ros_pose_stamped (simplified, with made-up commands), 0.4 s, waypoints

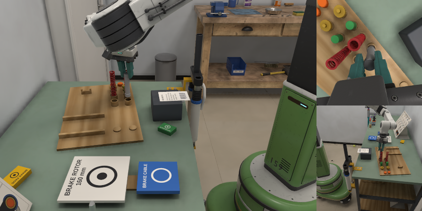R 541 -353 144, -15 -17 -97, -72 69 -1, 21. Base. Camera 840 590 558, -36 -79 -49, -91 42 0
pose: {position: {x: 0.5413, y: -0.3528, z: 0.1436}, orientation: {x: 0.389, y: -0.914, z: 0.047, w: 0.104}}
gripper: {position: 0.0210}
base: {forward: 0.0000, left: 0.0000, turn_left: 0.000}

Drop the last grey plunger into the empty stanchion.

pose: {position: {x: 0.5252, y: -0.3594, z: 0.2302}, orientation: {x: 0.341, y: -0.933, z: 0.040, w: 0.106}}
gripper: {position: 0.0120}
base: {forward: 0.0001, left: 0.0000, turn_left: 0.000}
